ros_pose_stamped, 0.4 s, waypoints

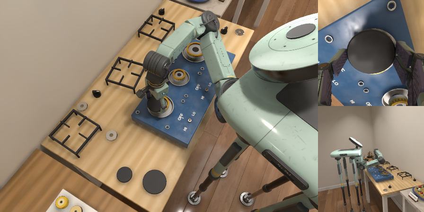R 452 199 134, 1 1 -100, 99 -11 0, 79. Base. Camera 59 518 983, 38 -32 -87, -65 -76 0
pose: {position: {x: 0.4520, y: 0.1988, z: 0.1343}, orientation: {x: -0.744, y: -0.668, z: -0.006, w: 0.002}}
gripper: {position: 0.0788}
base: {forward: 0.0000, left: 0.0000, turn_left: 0.000}

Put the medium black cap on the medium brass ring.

pose: {position: {x: 0.4535, y: 0.1738, z: 0.1267}, orientation: {x: -0.744, y: -0.668, z: 0.001, w: -0.001}}
gripper: {position: 0.0738}
base: {forward: 0.0002, left: 0.0001, turn_left: 0.000}
